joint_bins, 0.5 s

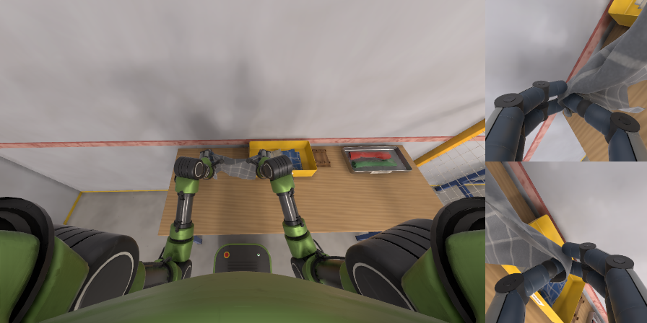R joints -19 -6 128 6 -97 36, 534 -90 336, 87 1 -50, 46 -37 80, 0, tips 0 -3 141, 12 4 144, -12 5 143. L joints -8 -8 131 11 -99 27, 531 152 336, 87 0 -50, -46 -38 -80, 0, tips 0 5 141, 12 -7 144, -12 -8 144. Torso joints 837. Base. Head 0 58. Camera 102 0 978, 53 0 -85, 0 -100 0

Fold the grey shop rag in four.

128 128 128 128 128 128 0 128 128 128 128 128 128 128 128 128 128 128 128 128 128 128 0 128 128 128 128 128 128 128 128 128 128 128 128 128 128 128
